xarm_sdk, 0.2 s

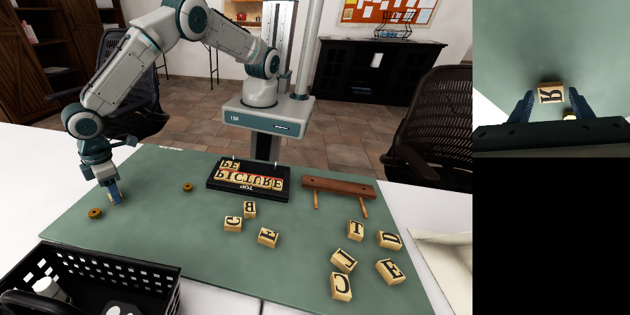R 660 -229 41, 0 0 -100, 44 90 0, 58. Base. Camera 927 263 476, -75 -32 -57, -40 92 1
arm.set_servo_cartesian([659.8, -229.2, 40.6, -179.8, 0.2, 153.9])
arm.set_gripper_position(447)
base.move(0.0, 0.0, 0.0)

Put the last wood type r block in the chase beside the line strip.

arm.set_servo_cartesian([659.8, -229.2, 39.5, -179.8, 0.3, 153.9])
arm.set_gripper_position(138)
